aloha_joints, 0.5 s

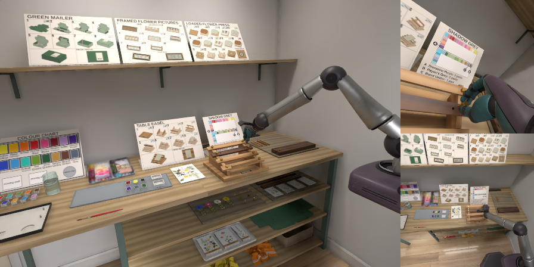R joints -27 47 4 79 -83 39 114, 707 245 166, 35 -2 -94, 88 -33 33, 5, tips 14 35 125, 23 55 125, 6 56 126, -10 43 56, -22 42 51. Torso joints 690. Base. Camera -350 997 580, 88 -38 -27, -40 -91 -4
[-0.474, 0.818, 0.077, 1.371, -1.450, 0.677, 1.984, 0.05, 0.014, 0.035, 0.125, 0.023, 0.055, 0.125, 0.006, 0.056, 0.126, -0.010, 0.043, 0.056, -0.022, 0.042, 0.051, 0.690, 0.000, 0.000, 0.000]

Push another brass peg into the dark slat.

[-0.482, 0.844, 0.067, 1.359, -1.467, 0.671, 2.011, 0.00, 0.014, 0.049, 0.121, 0.023, 0.050, 0.123, 0.006, 0.048, 0.123, -0.010, 0.044, 0.056, -0.021, 0.042, 0.051, 0.690, 0.000, 0.000, 0.000]
